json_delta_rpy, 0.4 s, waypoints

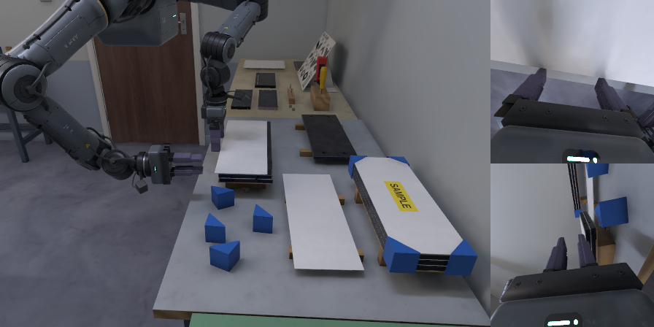R 219 -347 110, 100 8 0, 0 0 -100, 24. L 246 -145 89, 0 0 -100, 0 -100 0, 94. Base. Camera 389 -1183 554, -5 88 -46, 100 6 0

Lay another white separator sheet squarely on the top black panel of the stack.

{"right": {"position": {"x": -4.4, "y": -9.8, "z": 26.4}, "rotation": {"roll": 0.0, "pitch": -0.2, "yaw": 0.0}}, "left": {"position": {"x": 12.5, "y": -0.3, "z": -0.2}, "rotation": {"roll": 0.0, "pitch": -0.1, "yaw": 0.0}}, "base": {"forward": 0.1, "left": 0.0, "turn_left": 0.0}}
